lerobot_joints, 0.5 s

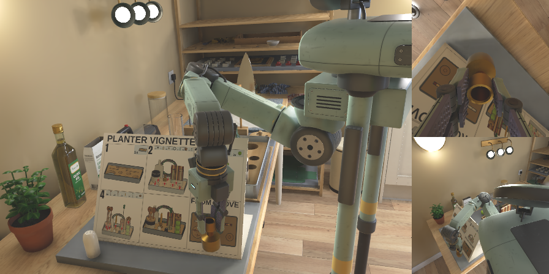R joints -4 112 -77 130 -68 95 161, 358 314 154, 16 -7 -98, 43 90 0, 28. Torso joints 617. Base. Camera -44 840 625, 56 -74 -37, -81 -58 -7
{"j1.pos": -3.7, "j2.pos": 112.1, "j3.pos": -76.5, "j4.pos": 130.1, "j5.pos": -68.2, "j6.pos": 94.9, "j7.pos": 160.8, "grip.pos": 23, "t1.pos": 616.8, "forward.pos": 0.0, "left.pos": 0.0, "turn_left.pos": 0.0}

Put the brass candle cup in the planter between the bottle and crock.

{"j1.pos": 1.0, "j2.pos": 117.7, "j3.pos": -60.7, "j4.pos": 120.1, "j5.pos": -57.6, "j6.pos": 105.7, "j7.pos": 153.3, "grip.pos": 13, "t1.pos": 618.0, "forward.pos": -0.1, "left.pos": -0.2, "turn_left.pos": 0.0}
